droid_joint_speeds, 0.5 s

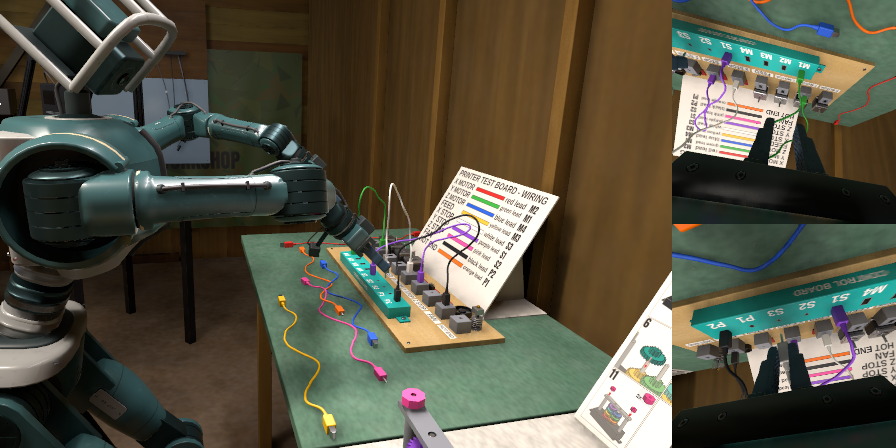R joints 92 -1 -106 74 49 -69 90, 604 70 93, 71 -1 -70, 0 100 -1, 13. L joints 115 64 -113 116 61 -58 62, 547 285 198, 71 -1 -71, 1 100 0, 26. Torso joints 335. Base. Camera 213 -950 467, 26 93 -25, 97 -26 3

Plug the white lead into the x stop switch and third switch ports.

[-0.07, -0.01, -0.04, -0.03, -0.05, 0.04, 0.04, 1.00, 0.00, 0.00, 0.00, 0.00, 0.00, 0.00, 0.00, 0.76, -0.001, 0.000, 0.000, 0.000]
